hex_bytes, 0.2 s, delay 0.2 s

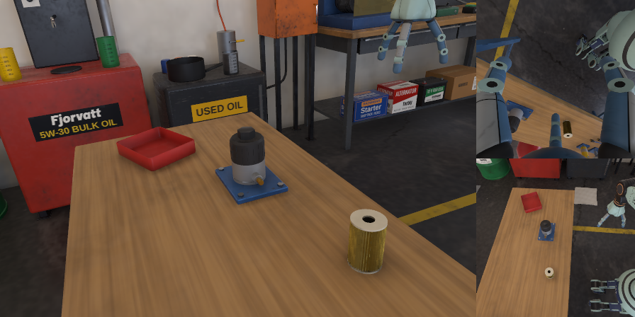R 387 201 881, 0 100 0, 41 0 -91, 142, tips 0 -82 147, 71 41 147, -71 41 147. Base. Camera 427, -3 44 90, 100 8 0

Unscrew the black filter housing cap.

8008008008008008000008008008008008008008008008009C8683800
